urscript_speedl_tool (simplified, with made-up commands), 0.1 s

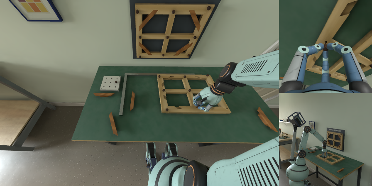R 353 497 244, 0 100 0, 1 0 100, 10, tips 0 -13 146, 11 6 146, -11 7 146. Base. Camera 560, 0 83 55, 100 0 0

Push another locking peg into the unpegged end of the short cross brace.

speedl(in_tool([0.011, -0.001, 0.050, 0.00, 0.00, 0.00]), a=5)
rq_move(255)
set_thumb([0.000, 0.000, 0.000])
set_index([0.000, 0.000, 0.000])
set_middle([0.000, 0.000, 0.000])
set_base([0.000, 0.000, 0.00])
